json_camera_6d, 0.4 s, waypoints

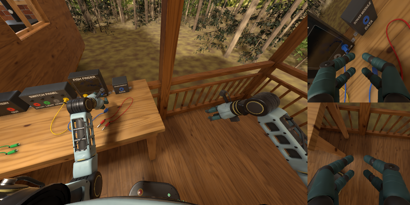R 310 57 549, -20 24 95, 92 -30 27, 20, tips 19 -18 131, 19 18 131, -19 18 131, -19 -18 131. L -325 -16 639, -10 -14 98, 76 63 17, 13, tips 19 14 131, 19 -15 131, -19 -14 131, -19 15 131. Base. Camera 566, 0 -67 -74
{"right": {"position": [0.310, 0.057, 0.549], "rotation": [-0.349, -0.924, 0.155, 0.916, -0.300, 0.268], "gripper": 0.020, "thumb": [0.019, -0.018, 0.131], "index": [0.019, 0.018, 0.131], "middle": [-0.019, 0.018, 0.131], "ring": [-0.019, -0.018, 0.131]}, "left": {"position": [-0.325, -0.016, 0.639], "rotation": [0.639, -0.768, -0.040, 0.762, 0.625, 0.168], "gripper": 0.013, "thumb": [0.019, 0.014, 0.131], "index": [0.019, -0.015, 0.131], "middle": [-0.019, -0.014, 0.131], "ring": [-0.019, 0.015, 0.131]}, "base": [0.000, 0.000, 0.000]}

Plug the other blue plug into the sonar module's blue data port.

{"right": {"position": [0.310, 0.057, 0.549], "rotation": [-0.349, -0.924, 0.156, 0.916, -0.301, 0.267], "gripper": 0.020, "thumb": [0.019, -0.019, 0.132], "index": [0.019, 0.018, 0.131], "middle": [-0.019, 0.018, 0.131], "ring": [-0.019, -0.018, 0.131]}, "left": {"position": [-0.335, 0.020, 0.624], "rotation": [0.348, -0.881, -0.322, 0.910, 0.400, -0.110], "gripper": 0.013, "thumb": [0.019, 0.014, 0.131], "index": [0.019, -0.015, 0.131], "middle": [-0.019, -0.015, 0.131], "ring": [-0.019, 0.015, 0.130]}, "base": [0.000, 0.000, 0.000]}
